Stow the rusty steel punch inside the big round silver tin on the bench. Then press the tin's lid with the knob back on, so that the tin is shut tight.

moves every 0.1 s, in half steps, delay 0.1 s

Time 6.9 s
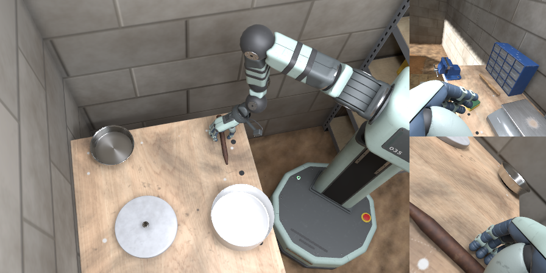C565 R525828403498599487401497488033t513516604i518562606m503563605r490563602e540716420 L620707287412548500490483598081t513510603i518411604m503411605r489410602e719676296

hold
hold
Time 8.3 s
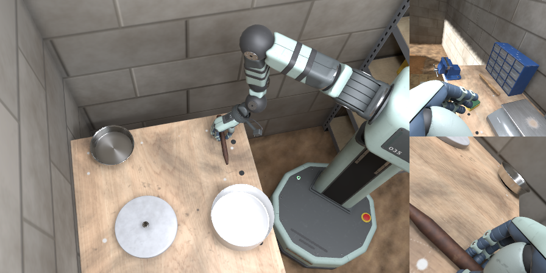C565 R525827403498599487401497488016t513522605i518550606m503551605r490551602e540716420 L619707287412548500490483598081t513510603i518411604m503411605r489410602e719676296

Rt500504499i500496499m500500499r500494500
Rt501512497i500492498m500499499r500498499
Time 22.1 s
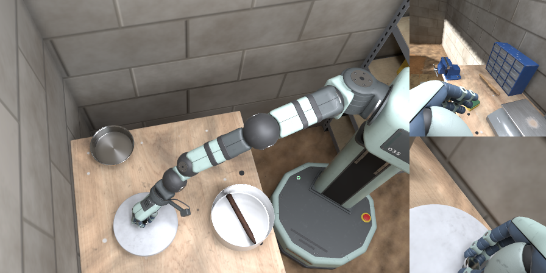C565 R463810324493598483411486457011t512526604i518549606m503550605r489543602e542728361 L619707287412548500490483598081t513510603i518411604m503411605r489410602e719676296

R571418505e543398478
R590444506
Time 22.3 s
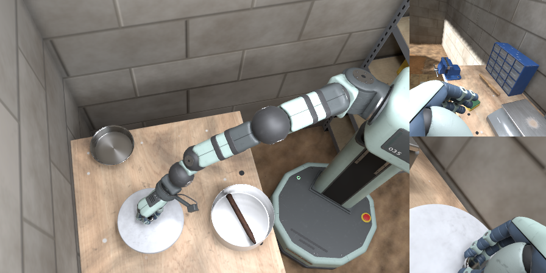C565 R469800324493598483411485456011t512526604i518549606m503550605r489543602e545716360 L620707287412548500490484598081t513510603i518411604m503411605r489410602e719676296

R604470508502498500500
R610486507t503517494i499486494m501493497
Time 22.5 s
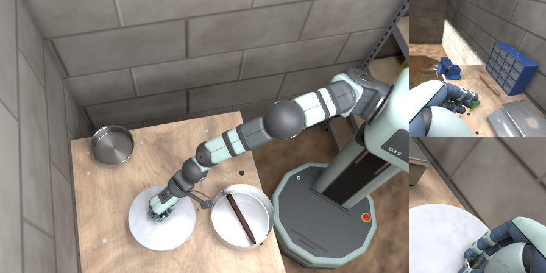C565 R479795325493598482411485456010t512527604i518548606m503550605r489543602e551705358 L620707287412548500490483598081t513510603i518411604m503411605r489410602e719676296

R614496509500498500500
R614502509
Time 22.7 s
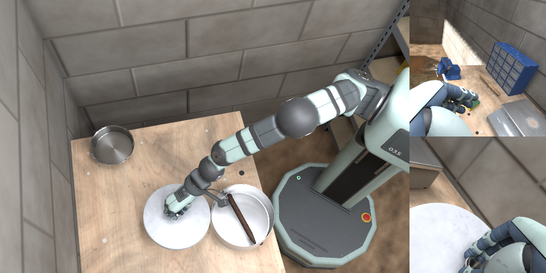C565 R491794325492598483412485455009t512527604i517548606m503549605r489543602e557698355 L619707287412548500490483598081t513510603i518411604m503411605r489410602e719676296

R614504509
R614504507
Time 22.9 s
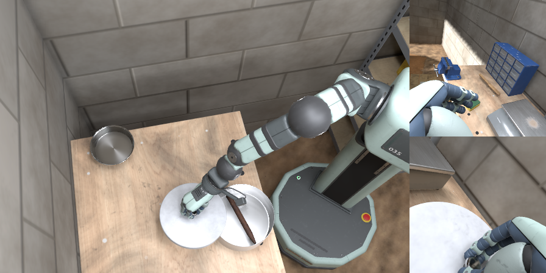C565 R503795326492598482412485455009t512526604i517548605m503549605r489543602e562693354 L620707287412548500490483598081t513510603i518411604m503411605r489410602e719676296

R612502509
R612502509
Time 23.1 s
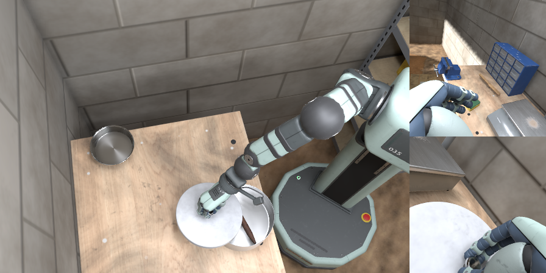C565 R515795327492598482412485455009t512526604i517548605m503549605r489543602e568690351 L620707287412548500490483598081t513510603i518411604m503411605r489410602e719676296

R602502509500498500500
R586504509e556496466
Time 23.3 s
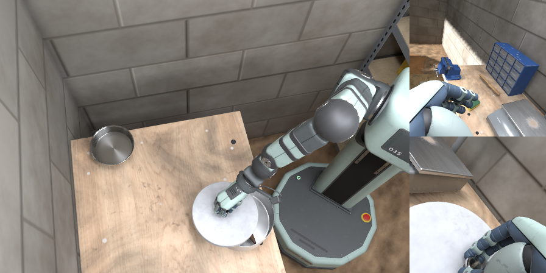C565 R526796328492598483412485455009t512526604i517548605m503549605r489543602e574688348 L620707287412548500490483598081t513510603i518411604m503411605r489410602e719676296

R561502506
R531500504
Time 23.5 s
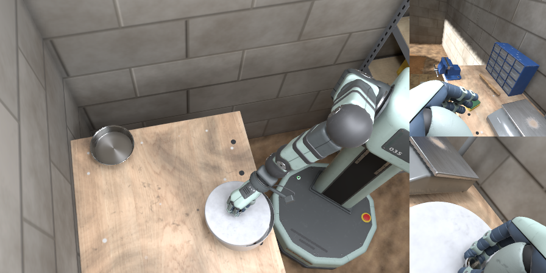C565 R535796328492598482412485454009t512526604i517548605m503549605r489543602e580687345 L620707287412548500490483598081t513510603i518411604m503411605r489410602e719676296

hold
R498500502
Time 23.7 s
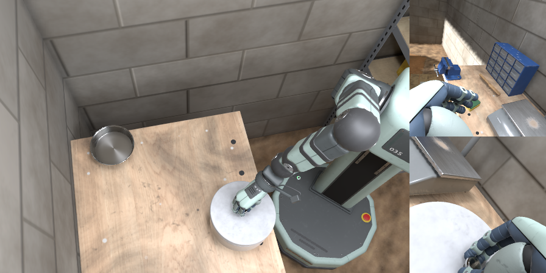C565 R537796328492598483412485454009t512526604i517548605m503549605r489543602e583687343 L620707287412548500490483598081t513510603i518411604m503411605r489410602e719676296

hold
R500500502505500495500
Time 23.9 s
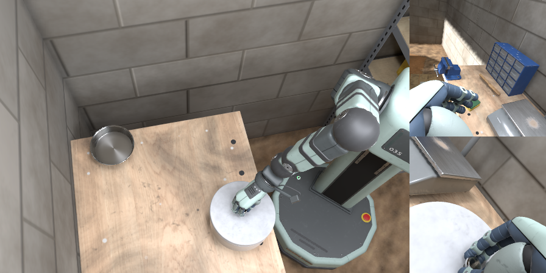C565 R537796328492598482412485454009t512526604i517548605m503549605r489543602e583687343 L620708287412548500490483598081t513510603i518411604m503411605r489410602e719676296

R502502498513500488500
R502510498514500486500
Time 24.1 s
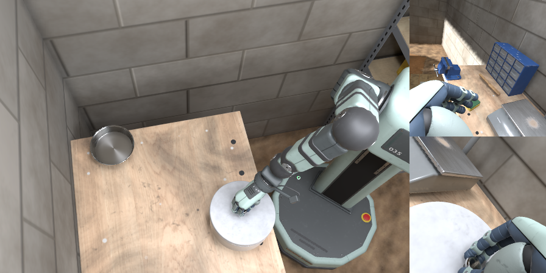C565 R537797329495599485412489454009t512526604i517548605m503549605r489543602e583687344 L620708287412548500490483598081t513510603i518411604m503411605r489410602e719676296

R502520500
R502522500
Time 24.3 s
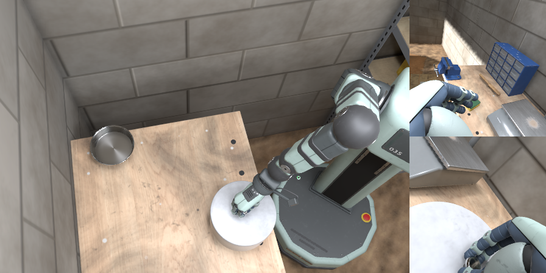C565 R537798328500599490412495453009t512526604i517548605m503549605r489543602e583686344 L620707287412548500490483598081t513510603i518411604m503411605r489410602e719676296

hold
hold
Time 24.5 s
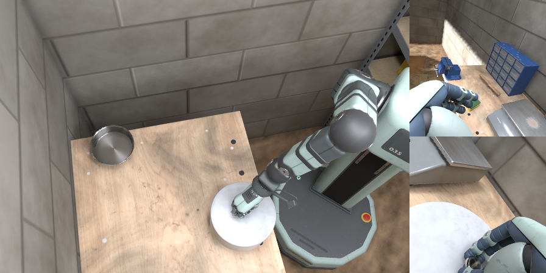C565 R537801328500600490412496454009t512526604i517548605m503549605r489543602e582688343 L620707287412548500490483598081t513510603i518411604m503411605r489410602e719676296

hold
hold
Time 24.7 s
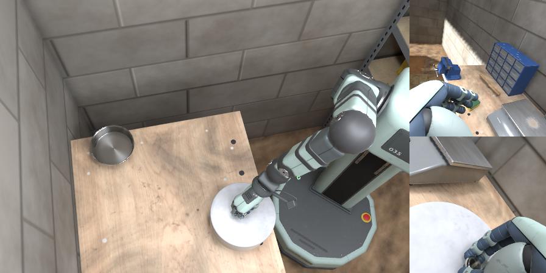C565 R537801328500600490412495454009t512526604i517548605m503549605r489543602e582689343 L620708287412548500490483598081t513510603i518411604m503411605r489410602e719676296

hold
hold
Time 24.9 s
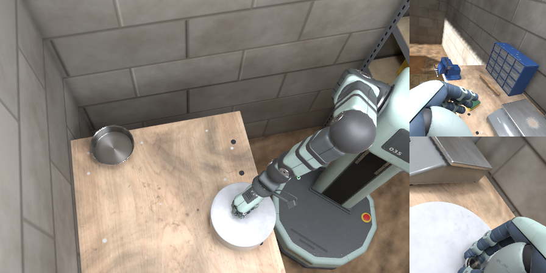C565 R537800328500600490412495453009t512526604i517548605m503549605r489543602e582689343 L620707287412548500490483598081t513510603i518411604m503411605r489410602e719676296

R498500502
hold
R501498504
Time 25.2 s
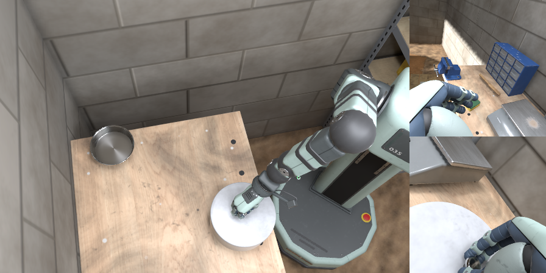C565 R537801328500600490412495453009t512526604i517548605m503549605r489543602e581689343 L620707287412548500490483598081t513510603i518411604m503411605r489410602e719676296

hold
hold
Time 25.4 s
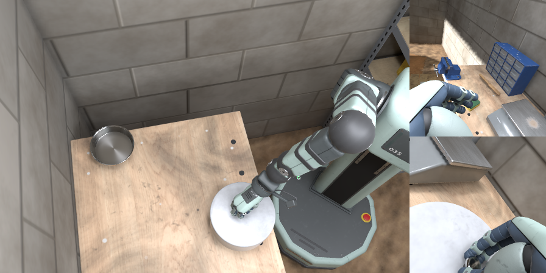C565 R537801328500600490412495453009t512526604i517548605m503549605r489543602e581689343 L620707287412548500490483598081t513510603i518411604m503411605r489410602e719676296

R502500502
R502504502t502516495m500493497
R500510502
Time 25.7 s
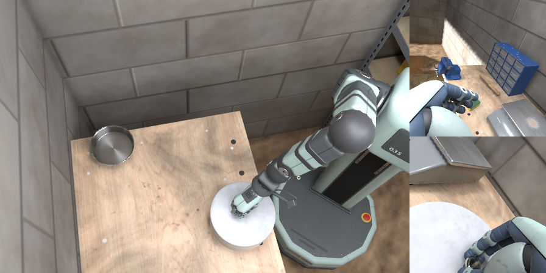C565 R537801328500600490412495454009t512526604i517548605m503549605r489543602e581689343 L620707287412548500490483598081t513510603i518411604m503411605r489410602e719676296

R500510502
R500510502
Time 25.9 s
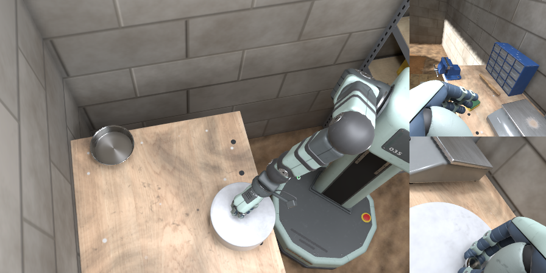C565 R537802328500600490412495453009t512526604i517548605m503549605r489543602e581690342 L620707287412548500490483598081t513510603i518411604m503411605r489410602e719676296

R502510502
R500510502500500502500
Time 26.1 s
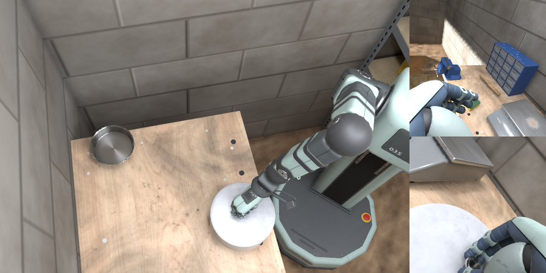C565 R537803328500600490412496453009t512526604i517548605m503549605r489543602e580691342 L620707287412548500490483598081t513510603i518411604m503411605r489410602e719676296

R500510500
R500510500
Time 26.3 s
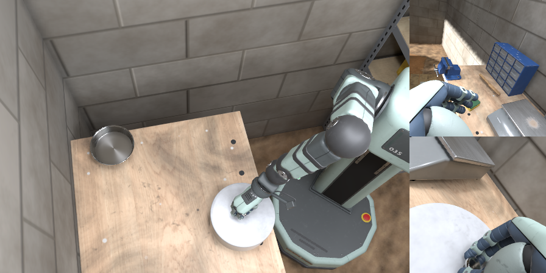C565 R537804328500600491412495453009t513526604i517547605m503548605r489543602e580692341 L620707287412548500490483598081t513510603i518411604m503411605r489410602e719676296

R500498502
hold
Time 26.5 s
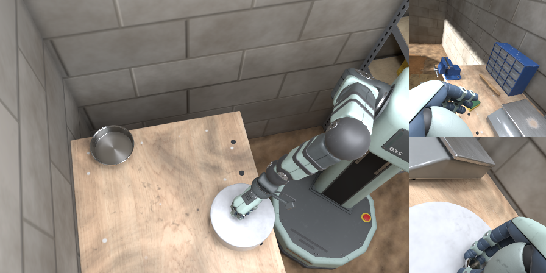C565 R537805328499600491412495453009t513526604i517547605m503548605r489543602e580693340 L620707287412548500490483598081t513510603i518411604m503411605r489410602e719676296

hold
hold
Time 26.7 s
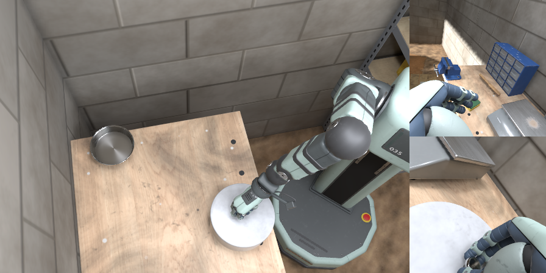C565 R537805328500600491412495453009t513526604i517547605m503548605r489543602e580692341 L620707287412548500490483598081t513510603i518411604m503411605r489410602e719676296

hold
hold
hold
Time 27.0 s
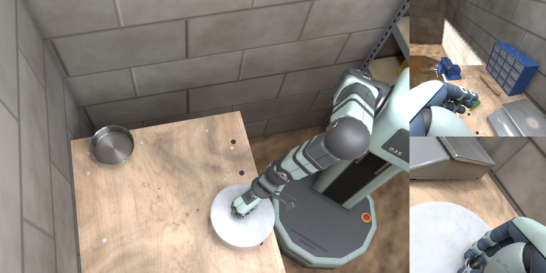C565 R537805328500600491412495453009t513526604i517547605m503548605r489543602e580692341 L620707287412548500490483598081t513510603i518411604m503411605r489410602e719676296

R500502500
R500506500
R500508502
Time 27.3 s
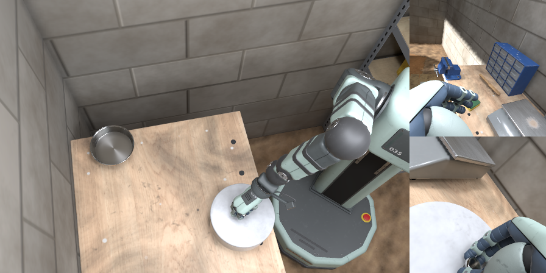C565 R537805328500600491412495454009t513526604i517547605m503548605r489543602e580693340 L620707287412548500490483598081t513510603i518411604m503411605r489410602e719676296

R500510502
hold
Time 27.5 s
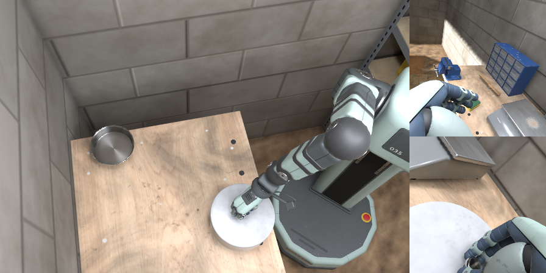C565 R537805328499600490412495453009t513526604i517547605m503548605r489543602e580693340 L620707287412548500490483598081t513510603i518411604m503411605r489410602e719676296

hold
hold
R498500500t500512497i500491497m501496498
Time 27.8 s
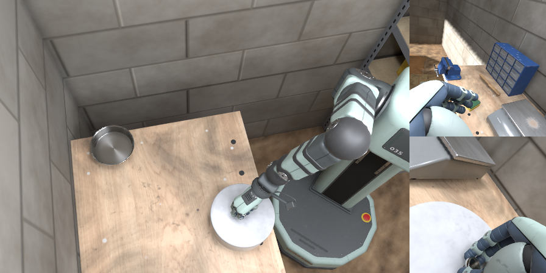C565 R537805328500600491412495453009t513526604i517547605m503548605r489543602e579693340 L620707287412548500490483598081t513510603i518411604m503411605r489410602e719676296

Rt500503499i500497499m500499499
Rt500499500i500501500m500501500
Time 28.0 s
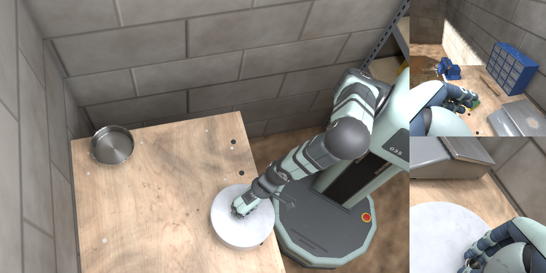C565 R537805328500600491412496453009t513525604i517547605m503548605r489543602e580693340 L620708287412548500490483598081t513510603i518411604m503411605r489410602e719676296

Rr500501500
Ri500501500m500501500r500502500
